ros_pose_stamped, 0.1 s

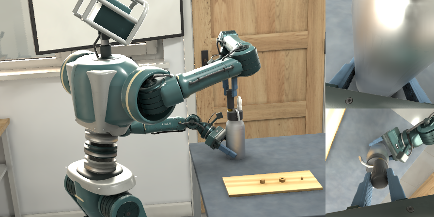R 494 -111 269, 2 0 -100, -17 99 0, 26. L 511 -122 27, 38 -78 -49, -90 -43 0, 74. Base. Camera -828 -1469 822, 56 77 -30, 79 -61 -6
right_pose: {position: {x: 0.4936, y: -0.1107, z: 0.2692}, orientation: {x: -0.086, y: 0.996, z: 0.001, w: 0.010}}
right_gripper: {position: 0.0264}
left_pose: {position: {x: 0.5106, y: -0.1221, z: 0.0271}, orientation: {x: 0.731, y: -0.459, z: 0.428, w: 0.268}}
left_gripper: {position: 0.0740}
base: {forward: 0.0000, left: 0.0000, turn_left: 0.000}

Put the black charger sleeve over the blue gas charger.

right_pose: {position: {x: 0.4930, y: -0.1116, z: 0.2672}, orientation: {x: -0.085, y: 0.996, z: 0.000, w: 0.011}}
right_gripper: {position: 0.0204}
left_pose: {position: {x: 0.5103, y: -0.1219, z: 0.0273}, orientation: {x: 0.731, y: -0.459, z: 0.428, w: 0.268}}
left_gripper: {position: 0.0645}
base: {forward: -0.0001, left: 0.0002, turn_left: 0.000}
